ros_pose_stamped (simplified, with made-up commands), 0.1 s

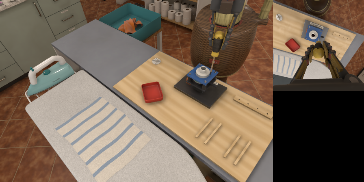R 544 8 305, -1 0 -100, -1 100 0, 31. Camera 1192 33 747, -56 -35 -75, -41 90 -12
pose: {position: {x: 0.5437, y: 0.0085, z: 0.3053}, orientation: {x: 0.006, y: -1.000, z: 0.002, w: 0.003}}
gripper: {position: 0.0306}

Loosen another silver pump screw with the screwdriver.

pose: {position: {x: 0.5317, y: 0.0143, z: 0.3048}, orientation: {x: -0.253, y: -0.968, z: 0.002, w: 0.004}}
gripper: {position: 0.0217}
